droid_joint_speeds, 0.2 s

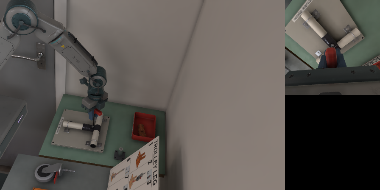R joints -35 28 -15 112 11 42 47, 488 180 109, 0 0 -100, 55 83 0, 17. Torso joints 499. Base. Camera 622 -705 1041, 5 76 -65, 98 10 19

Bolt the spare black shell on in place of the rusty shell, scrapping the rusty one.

[0.00, 0.01, 0.01, 0.01, -0.01, -0.03, -0.10, 1.00, 0.000, 0.000, 0.000, 0.00]
